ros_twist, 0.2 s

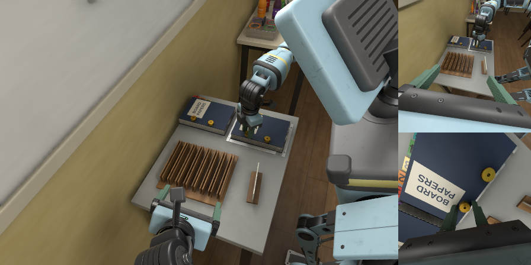R 411 -229 52, 0 1 -100, -68 73 1, 34. L 437 249 333, 16 -83 -54, -98 -6 -20, 110. Base. Camera 282 510 900, 28 -60 -75, -93 -36 -6

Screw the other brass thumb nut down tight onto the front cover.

right_twist: {linear: {x: -0.002, y: 0.001, z: -0.002}, angular: {x: 0.01, y: 0.01, z: 0.45}}
right_gripper: {position: 0.014}
left_twist: {linear: {x: 0.000, y: 0.000, z: 0.000}, angular: {x: 0.00, y: 0.00, z: 0.00}}
left_gripper: {position: 0.110}
cmd_vel: {linear: {x: 0.000, y: 0.000}, angular: {z: 0.00}}
